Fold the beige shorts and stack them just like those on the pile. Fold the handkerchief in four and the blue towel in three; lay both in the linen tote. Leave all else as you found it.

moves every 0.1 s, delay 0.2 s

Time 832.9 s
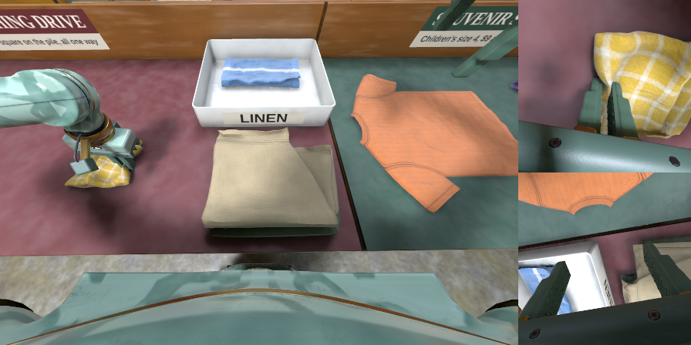C561 R569540323500598518500518402080e622516274 L412604313483599500401483501008e368530267 E500562

hold
L499495500500500499500
L499488500
L501481500500500498500
L502477500499500498500
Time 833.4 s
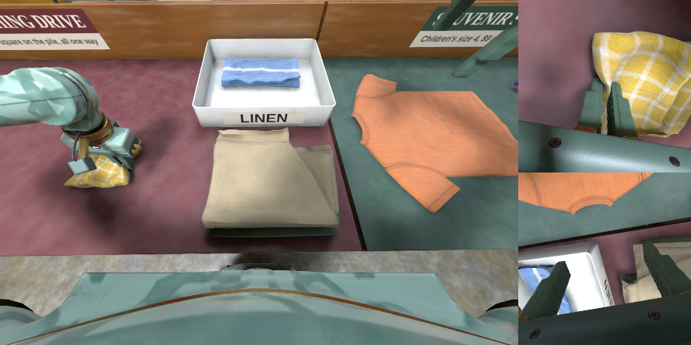C561 R569540323500598518500518402080e623515274 L412602313484599500401484501008e368530266 E500562

L503474502500501497500
L503472503500500497500
L504470504500500498500
L505469504500500498500
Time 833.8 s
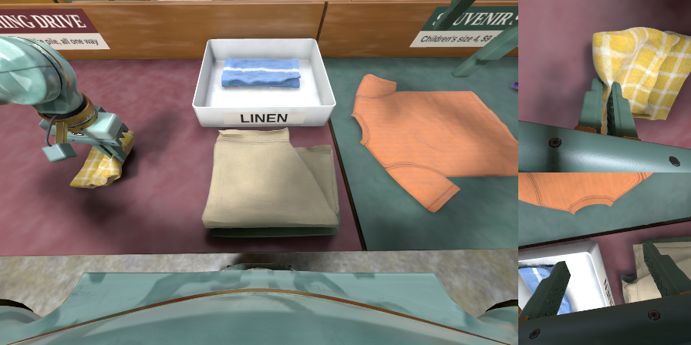C561 R569540323500598518500518402080e622515274 L413591314488599500401488501008e367527264 E500562

L505468505500500498500
L505468505499500498500
L506468506499500497500
L506469506500500497500
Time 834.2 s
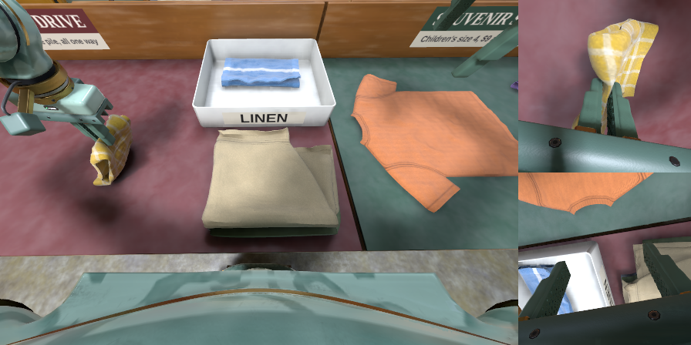C561 R569540323500598518500518402080e622516274 L415577316491600500400491501008e368522265 E500562

L506470505500500498500
L505471505500500498500
L504474504500500498500
L503477503500500497500
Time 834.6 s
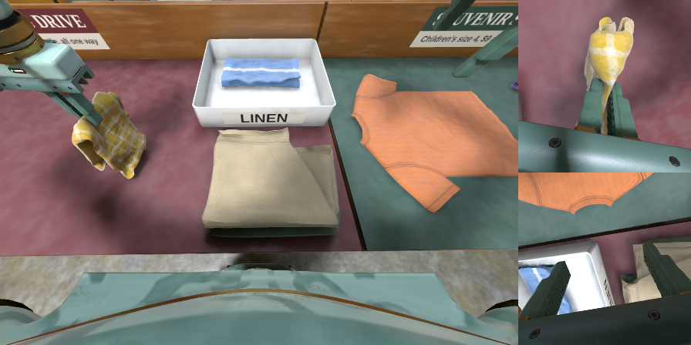C561 R569540323500598518500518402080e622516274 L418564319495600500400495501008e370516266 E500562

L503480502500500497500
L502483501500500498500
L501490500500500499500
hold
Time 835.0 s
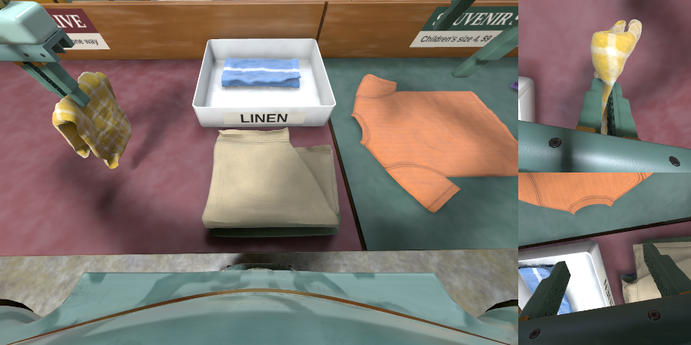C561 R569540323500598518500518402080e622516274 L419555320499600500400499501008e372513266 E500562

hold
hold
hold
hold
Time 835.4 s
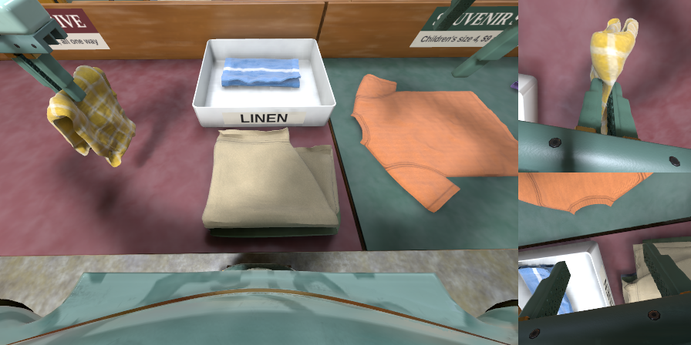C561 R569540323500598518500518402080e622516274 L419555320500600500400500501008e372512266 E500562

hold
hold
hold
hold
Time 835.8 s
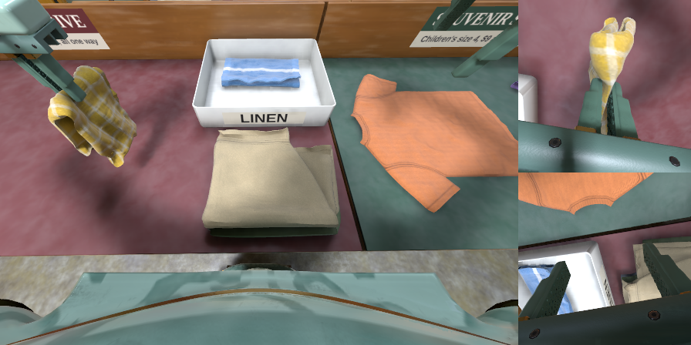C561 R569540323500598518500518402080e622516274 L419555320500600500400500501008e372512266 E500562

hold
hold
hold
hold
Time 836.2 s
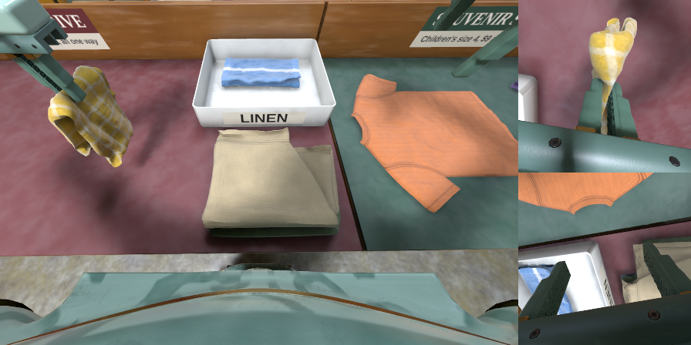C561 R569540323500598518500518402080e622516274 L419555320500600500400500501008e372512266 E500562

hold
hold
hold
hold
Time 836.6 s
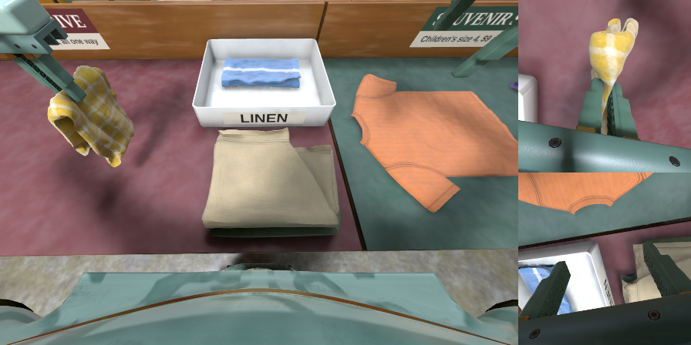C561 R569540323500598518500518402080e622516274 L419555320500600500400500501008e372512266 E500562

hold
hold
hold
hold
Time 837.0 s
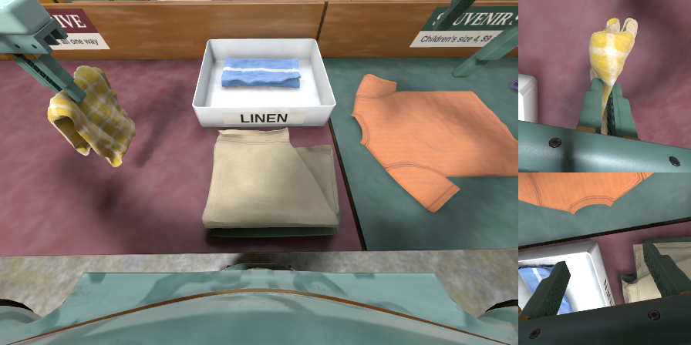C561 R569540323500598518500518402080e622516274 L419555320500600500400500501008e372512266 E500562

hold
hold
hold
hold
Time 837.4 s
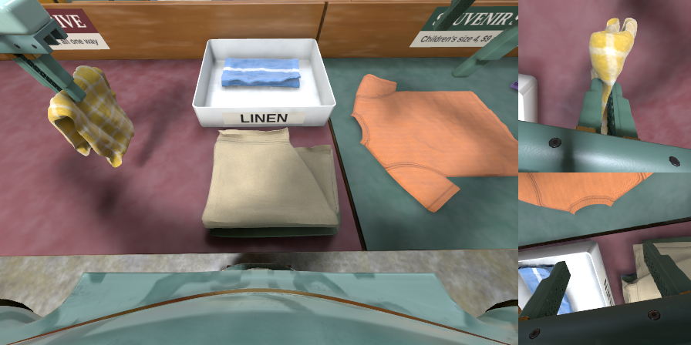C561 R569540323500598518500518402080e622516274 L419555320500600500400500501008e372512266 E500562

hold
L506495506500500498500
L511492513500500497500
L515491517500500497500
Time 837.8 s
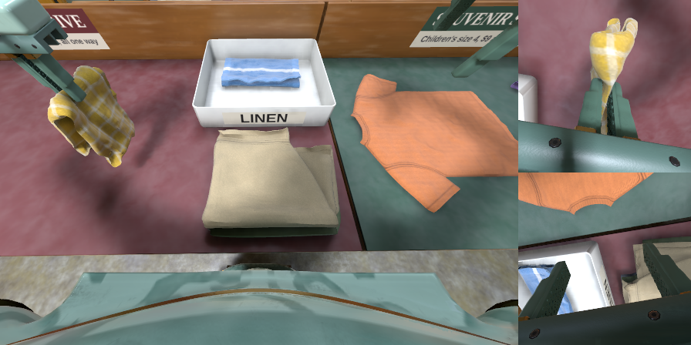C561 R569540323500598518500518402080e623516274 L420554321501600500400501501008e372512267 E500562

L516492517500500497500
L516492518500500496500e513490514
L517492519501500496500
L519492520501500496500
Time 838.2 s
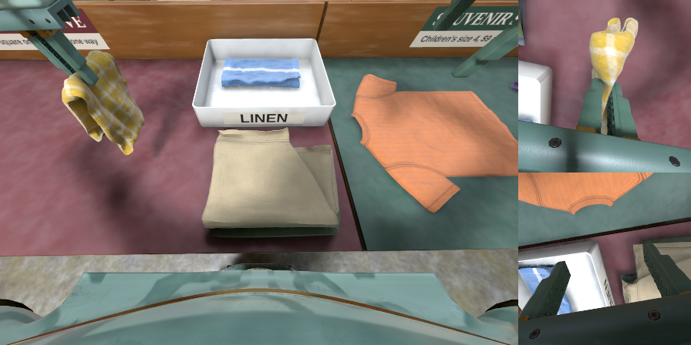C561 R569540323500598518500518402080e622516274 L427551329506600499400506501008e378508273 E500562

L520493520500500496500
L522494520500500496500
L523494520501500496500
L524495520501500495500
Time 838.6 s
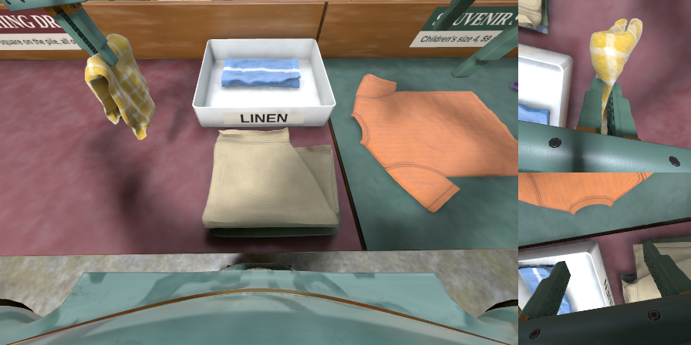C561 R569540323500598518500518402080e622516274 L435548337511599499401511501008e385505281 E500562

L525496520501500494500
L527499521500500494500
L529499521500500494500
L530499522501500494500
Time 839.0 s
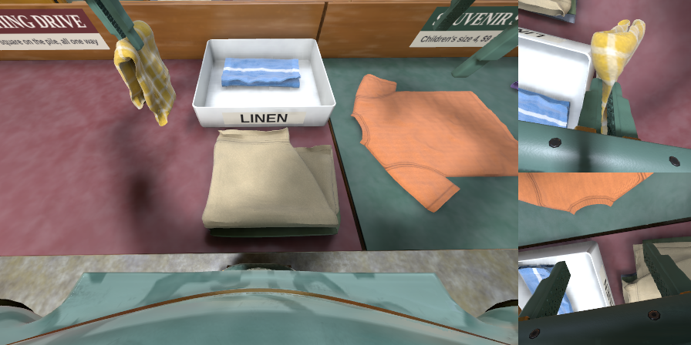C561 R569540323500598518500518402080e622516274 L448547347520598499402520501008e393505288 E500562

L531499522501499494500
L532500522501500494500
L533500522501500494500
Re500500500 L534499520501500494500e526514519
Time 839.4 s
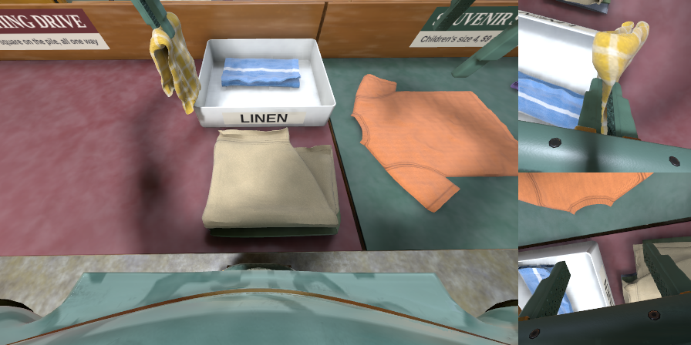C561 R569540323500598518500518402080e622516274 L460547355527596499404527501008e404507297 E500562

L534499518501500493500e526520520
L535499516501500493500e526520517
L535499513501499494500e526518514
L536500509501499494500e525516512
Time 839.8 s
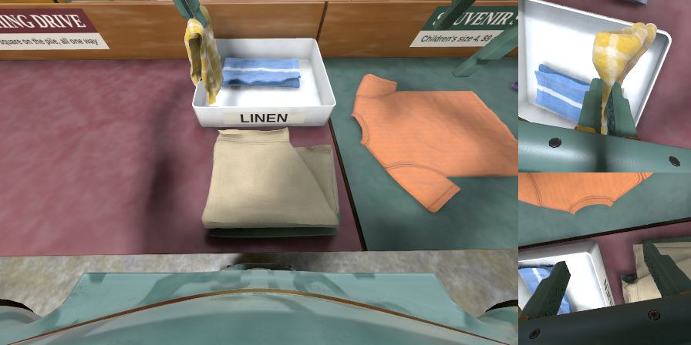C561 R569540323500598518500518402080e622515273 L476547364537593499407537501008e416513304 E500562

L536502507500500494500
L536503505500500493500
L537505504501500493500
L536508504501500494500
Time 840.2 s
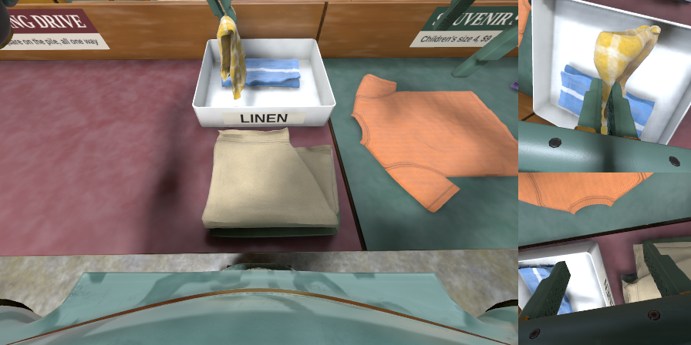C561 R569540323500598518500518402080e622515274 L490548366545589499411545500008e427519309 E500562

L536510503501500494500
L535511502501500494500
L534511502500500495500
L532511501500500496500
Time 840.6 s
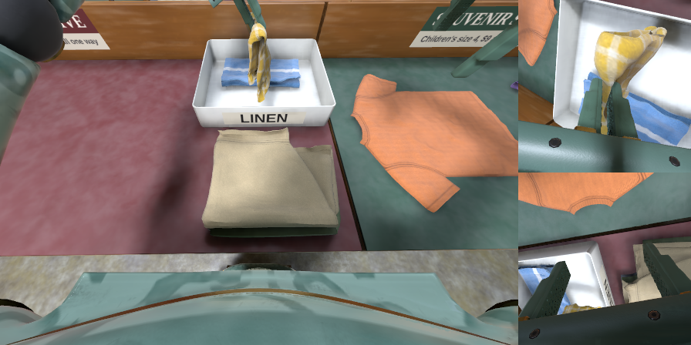C561 R569540323500598518500518402080e622515274 L505552368552585499415552501008e436523310 E500562

L531510500501500496500
L528511499501499496500
L526511500500499496500
L524511500500500497500
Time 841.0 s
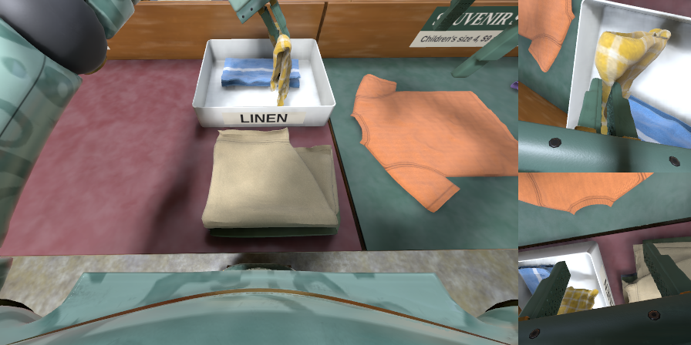C561 R569540323500598518500518402080e622515274 L518557368557582499418557501008e445527311 E500562

L523512499500500498500
L522512499501500498500
L521512499501500498500
L518511500500500498500
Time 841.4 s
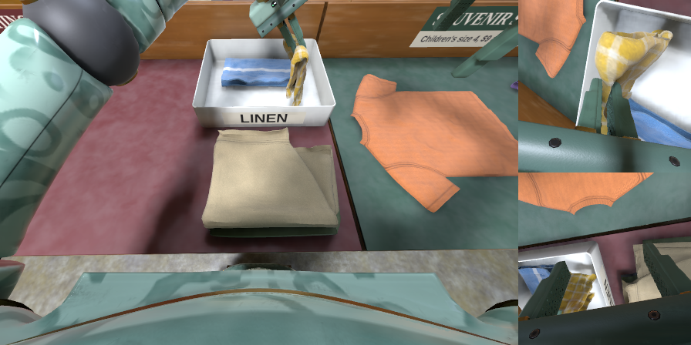C561 R569540323500598518500518402080e622515274 L528563368560580499420560501008e453530310 E500562

L516509500
L510506499
hold
hold
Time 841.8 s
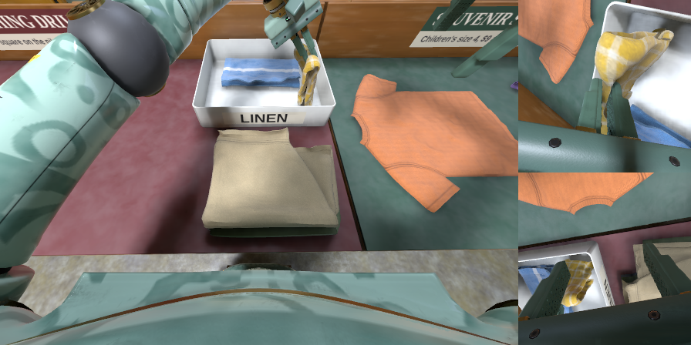C561 R569540323500598518500518402080e622515274 L535567368561579499421561500008e461532308 E500562

hold
hold
hold
hold
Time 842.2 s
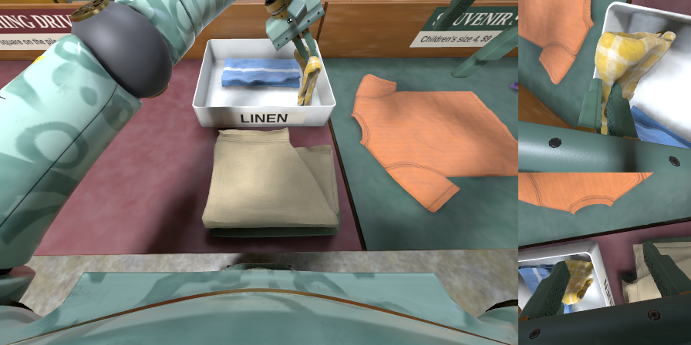C561 R569540323500598518500518402080e622515274 L535567368561579499421561500008e461532308 E500562

hold
hold
hold
hold
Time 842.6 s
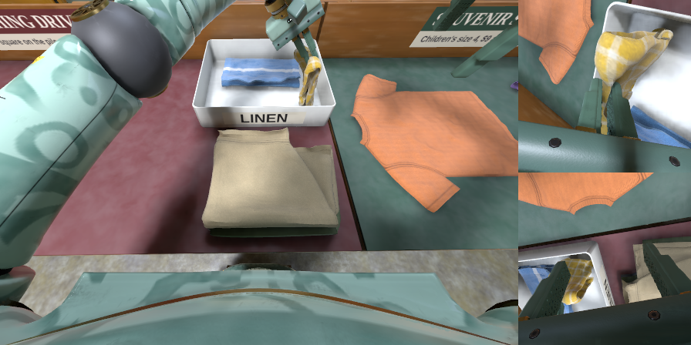C561 R569540323500598518500518402080e622515274 L535567368561579499421561500008e461532308 E500562

hold
hold
hold
hold
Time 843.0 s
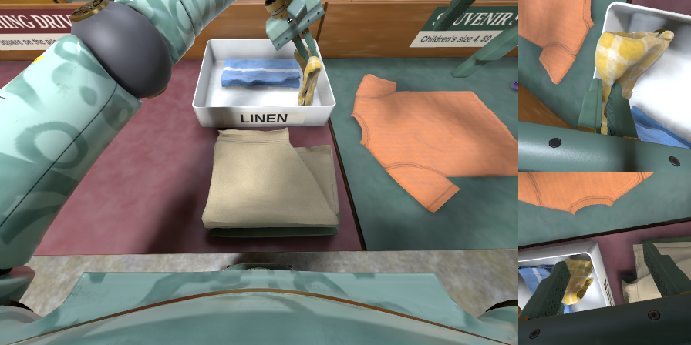C561 R569540323500598518500518402080e622515274 L535567368561579499421561500008e461532308 E500562

hold
hold
L497503501501500499500
L495508503
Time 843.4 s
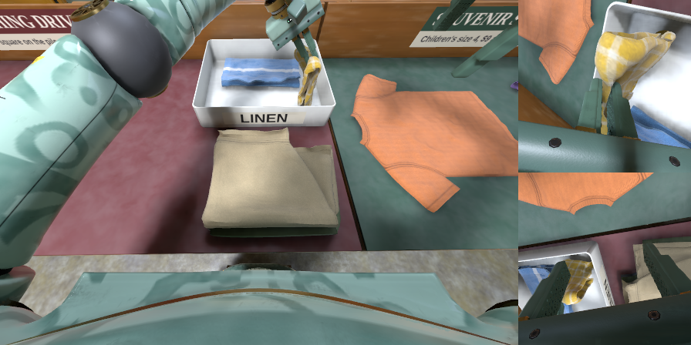C561 R569540323500598518500518402080e622515274 L535567368561579499421561500008e461532308 E500562

L493510503
L493510502
L493511501
L492511500e488504503
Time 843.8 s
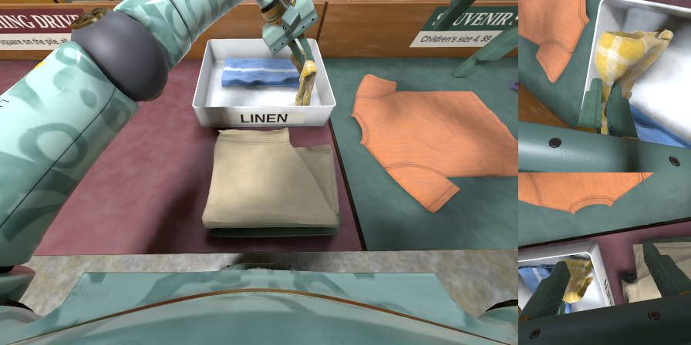C561 R569540323500598518500518402080e622515274 L532571369562578500422562501008e458535309 E500562

L489511501
L488511500
L487512499
L486512499
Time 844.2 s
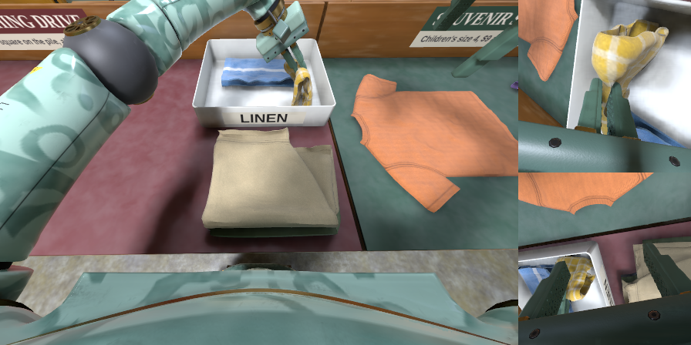C561 R569540323500598518500518402080e622515273 L528576369562578500422562501008e452537311 E500562

L484511500
L484512500
L484513499
L484513499
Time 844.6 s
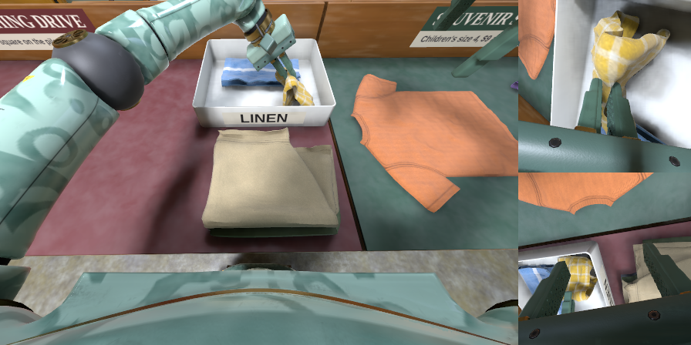C561 R569540323500598518500518402080e622515274 L522581370562578500422562501008e445541311 E500562

L484513499
L485513500
L486514500
L486514499
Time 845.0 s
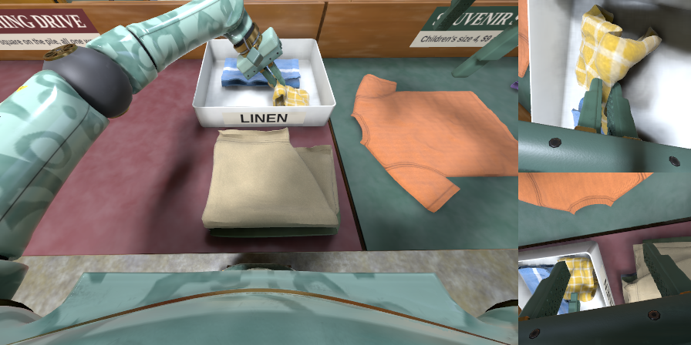C561 R569540323500598518500518402080e622515274 L515588370562578500422562501008e438545311 E500562

L485513499
L485512499
L485512499
L485511500500500501500
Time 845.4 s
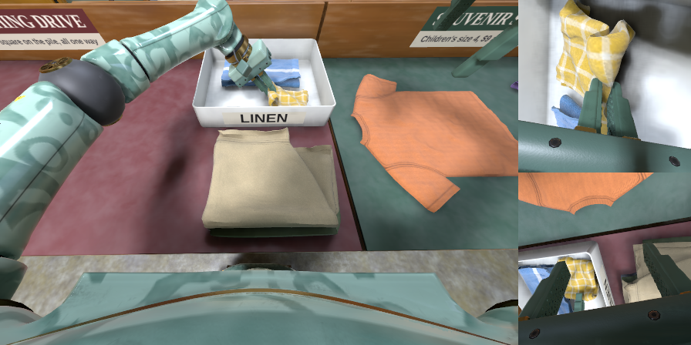C561 R569540323500598518500518402080e622515274 L509593370562578500422562501008e433548311 E500562

L485510500
L486509499500500501500
L486508499500500501500e490500499
L486506499500500502500
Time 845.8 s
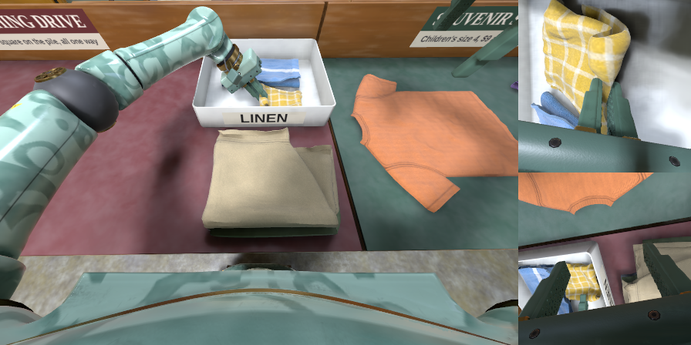C561 R569540323500598518500518402080e622515273 L503598370561579500421561501008e428551310 E500562

L486504500500500502500
L488503499500500502500
L488503499500500502500
L489502500500500502500
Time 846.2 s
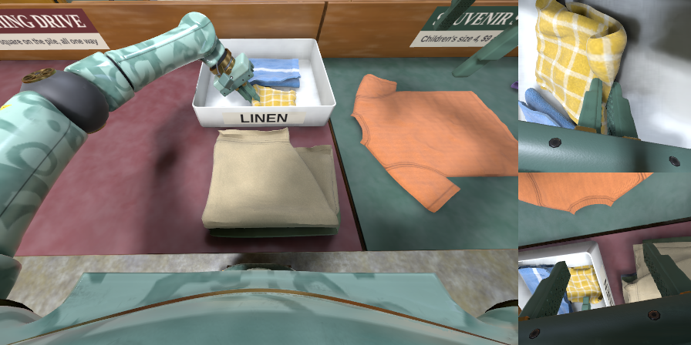C561 R569540323500598518500518402080e622515273 L497600370559581500419559501008e425550309 E500562

L493501500
hold
hold
hold
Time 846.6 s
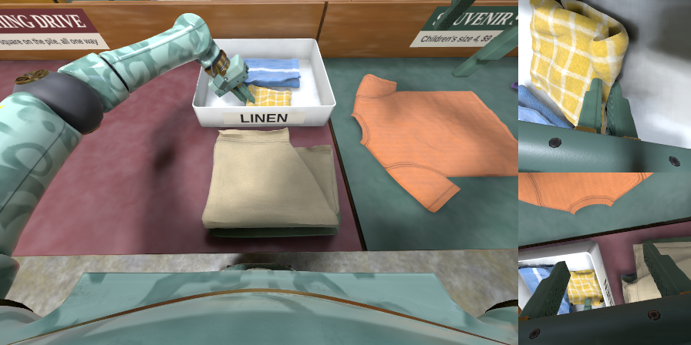C561 R569540323500598518500518402080e622515273 L494601370558582500418558501008e423550309 E500562

L501497499500500501510
L503496498500500501513
L503497498500500501500
L501498499500500502500
L496499499500500506500
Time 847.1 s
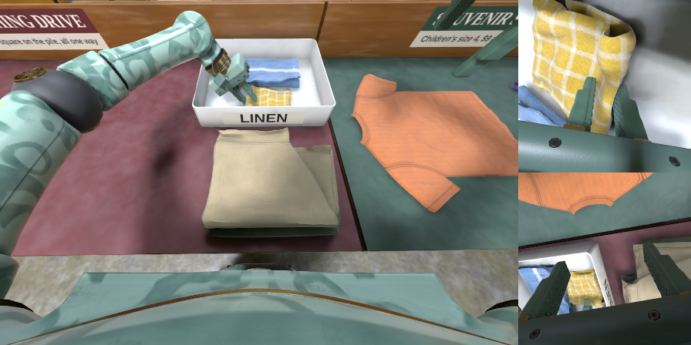C561 R569540323500598518500518402080e622515274 L495600370557582500418557501021e423550309 E500562

L492499499500500509500
L489499500500500510500
L486498500500500511500
L485499499500500512500
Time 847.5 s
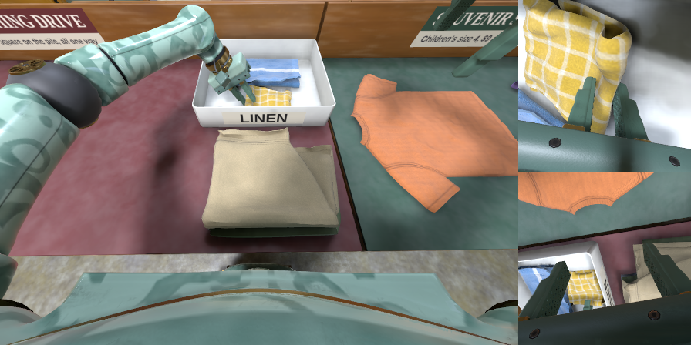C561 R569540323500598518500518402080e622515273 L492600370548588500412548501021e425546310 E500562

L484498499500500512500
L484498500500500512500
L485495500500500511500
L490488499500500508500
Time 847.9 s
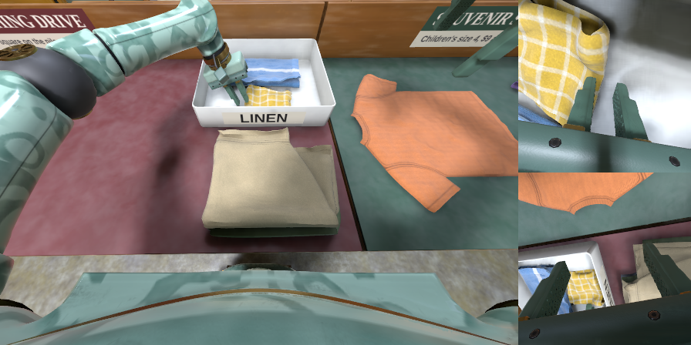C561 R569540323500598518500518402080e622515273 L485599370530595500405530501021e426542311 E500562

L495480499500500504509
L501472498500500500500
L506467497500500497523
L511465497500500494500
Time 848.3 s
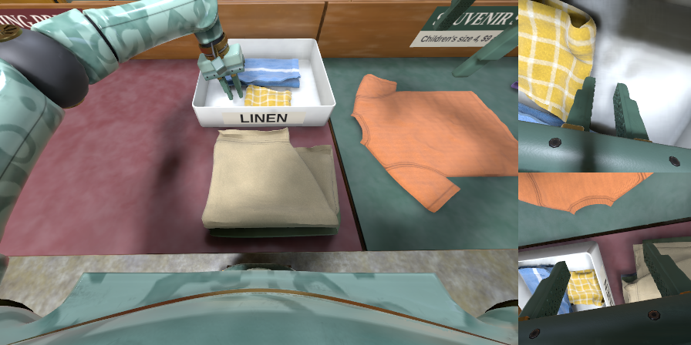C561 R569540323500598518500518402080e622515273 L483592369525597500403525501030e426537311 E500562

L514467497500500492515
L515472497500500491500
L514479497500500492500e500492500
L509488498
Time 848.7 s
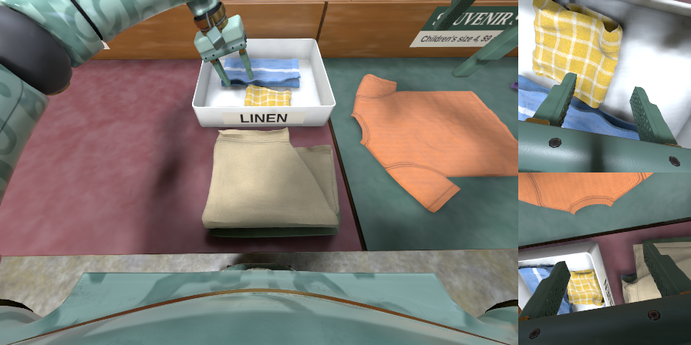C561 R569540323500598518500518402080e622515273 L489577368537593500407537501060e425532310 E500562

L504495499
hold
hold
L502500500502508501500
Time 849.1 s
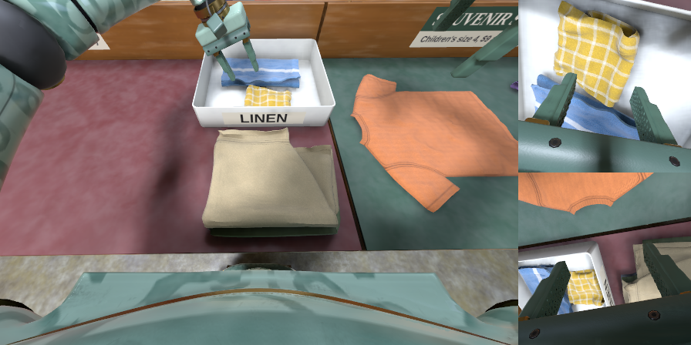C561 R569540323500598518500518402080e622515274 L491576368539592500408539501060e426531310 E500562

L504501500503515502500
L507503500504517502500
L507504500505517502500
L507504500505517503500
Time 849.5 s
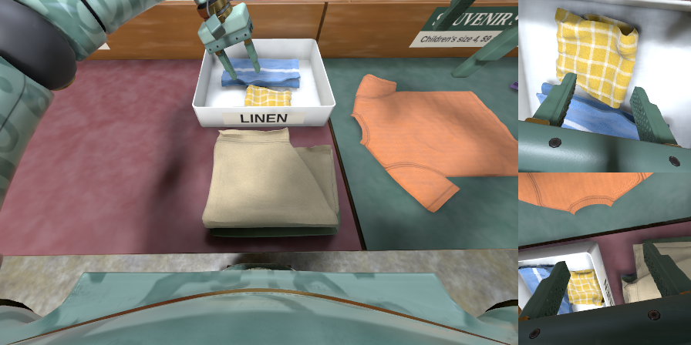C561 R569540323500598518500518402080e622515274 L493576368537593497409536518060e430532311 E500562

L508505500504517503500
L508507500504517503500
L508508500505517503500
L507509501505517503500
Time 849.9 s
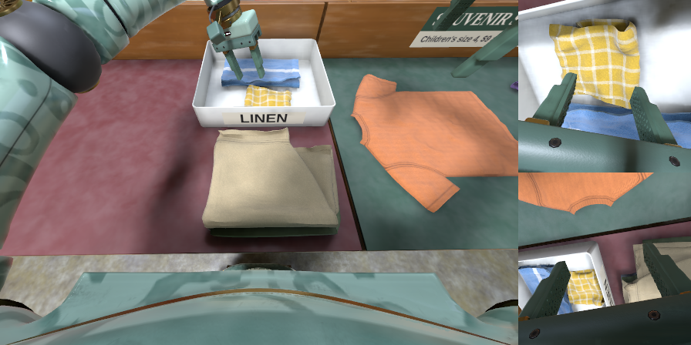C561 R569540323500598518500518402080e622515274 L496579368532595495415531542060e437533312 E500562

L507510501504517502500
L506512500504517502500
L505513500505517503500
L504512500505517503500
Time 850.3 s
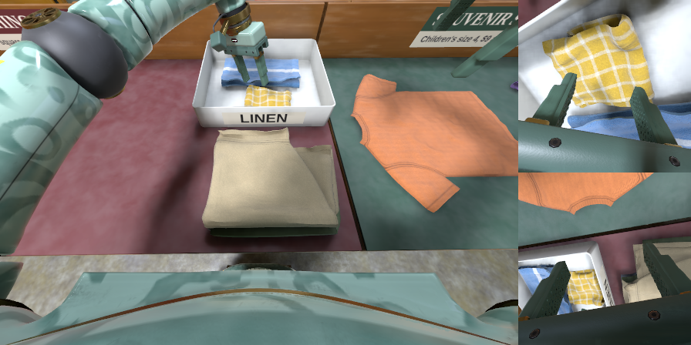C561 R569540323500598518500518402080e622515274 L499584369527596493428525565060e445536311 E500562

L503512500505517503500
L502513501504517503500
L502513500504517502500
L502512500505517502500
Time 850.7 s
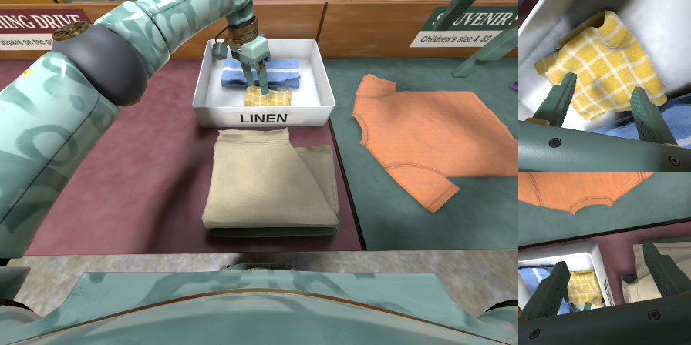C561 R569540323500598518500518402080e622515274 L500589369522597494446517582060e450538311 E500562

L501511500505517503500
L501511500505517503500
L500511500504517503500
L500509500504517502500
